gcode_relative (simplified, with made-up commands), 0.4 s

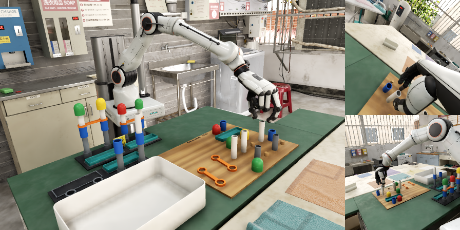R 761 340 942, 6 2 -100, 96 27 6, 46, tips 22 33 177, 34 100 178, 9 100 178, -14 57 94, -31 55 84. Base. Camera 1417 -451 1317, -82 46 -34, 50 86 -6

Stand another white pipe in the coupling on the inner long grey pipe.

G91 G1 X0.3 Y-0.1 Z-35.3 A0.0 B0.0 C0.0 S28.7
M100 (thumb) -0.8 5.5 0.0
M100 (index) 0.0 -7.6 0.0
M100 (middle) 0.0 -7.7 0.0
